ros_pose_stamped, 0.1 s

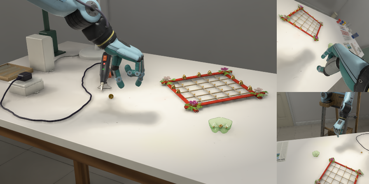R 687 435 132, 0 0 -100, 100 0 0, 18, tips 15 24 124, 15 70 125, 6 44 74, -10 40 66, -22 39 60. Camera 511 -755 586, 15 92 -37, 98 -18 -4
pose: {position: {x: 0.6873, y: 0.4354, z: 0.1321}, orientation: {x: 0.707, y: 0.707, z: -0.002, w: 0.001}}
gripper: {position: 0.0175}
thumb: {thumb_x: 0.0150, thumb_y: 0.0242, thumb_z: 0.1244}
index: {index_x: 0.0154, index_y: 0.0697, index_z: 0.1253}
middle: {middle_x: 0.0061, middle_y: 0.0437, middle_z: 0.0742}
ring: {ring_x: -0.0098, ring_y: 0.0402, ring_z: 0.0662}
little: {little_x: -0.0215, little_y: 0.0388, little_z: 0.0599}

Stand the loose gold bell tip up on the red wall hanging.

pose: {position: {x: 0.6797, y: 0.4924, z: 0.1188}, orientation: {x: 0.707, y: 0.708, z: 0.000, w: 0.000}}
gripper: {position: 0.0178}
thumb: {thumb_x: 0.0148, thumb_y: 0.0239, thumb_z: 0.1244}
index: {index_x: 0.0152, index_y: 0.0700, index_z: 0.1253}
middle: {middle_x: 0.0060, middle_y: 0.0437, middle_z: 0.0737}
ring: {ring_x: -0.0099, ring_y: 0.0403, ring_z: 0.0663}
little: {little_x: -0.0213, little_y: 0.0388, little_z: 0.0600}
